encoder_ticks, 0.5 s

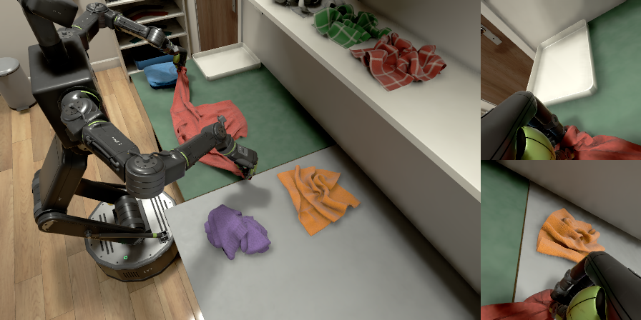R joints 105 73 -122 111 -131 60 -101, 484 -401 901, 0 0 -100, 90 -44 0, 0, tips 16 37 123, 21 51 125, 3 46 124, -13 47 122, -28 49 109. L joints 80 65 -93 116 44 -76 85, 485 315 903, -1 0 -100, -90 -43 0, 0, tips 15 -31 124, 22 -45 124, 3 -44 124, -12 -46 122, -27 -88 110. Torso joints 413. Base. Camera 151 -1047 1803, 28 59 -76, 90 -43 0
3239,2881,663,3307,560,2725,902,0,16,37,123,21,51,125,3,46,124,-13,47,122,-28,49,109,2961,2792,995,3373,2550,1187,3011,0,15,-31,124,22,-45,124,3,-44,124,-12,-46,122,-27,-88,110,413,0,0,2048

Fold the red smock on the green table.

3240,2967,668,3411,516,2780,933,0,18,58,114,20,39,120,4,40,121,-13,47,122,-28,50,109,2940,2840,996,3461,2529,1146,3065,0,17,-52,116,19,-34,119,4,-40,122,-13,-47,122,-27,-89,110,413,0,0,2048
